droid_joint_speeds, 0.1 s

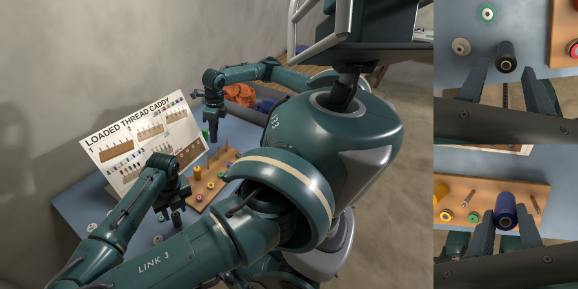R joints 84 30 -80 112 88 -98 63, 391 -74 166, 0 1 -100, 32 -95 -1, 27. L joints 78 68 -92 136 78 -85 48, 308 238 85, 0 0 -100, -35 -94 0, 43. Torso joints 400. Base. Camera 13 424 656, 44 -60 -67, -81 -59 0

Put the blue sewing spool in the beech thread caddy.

[0.01, -0.03, 0.00, 0.00, 0.01, 0.00, 0.04, 0.83, 0.00, -0.01, 0.00, 0.00, 0.00, 0.00, 0.00, 0.61, 0.000, 0.000, 0.000, 0.00]
